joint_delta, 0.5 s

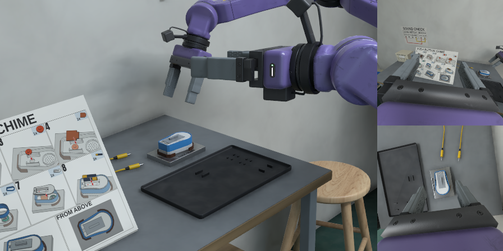R joints 115 49 53 76 110 66 -59, 643 -293 158, 28 37 -89, 80 -60 0, 70. L joints 133 111 77 137 77 40 -9, 472 324 426, 92 -39 -8, -40 -90 -17, 94. Torso joints 715. Base. Camera 375 1195 684, 15 -91 -37, -99 -15 -4

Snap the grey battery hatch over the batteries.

R530526493518488528489500 L500500500500499501501500 B500500500
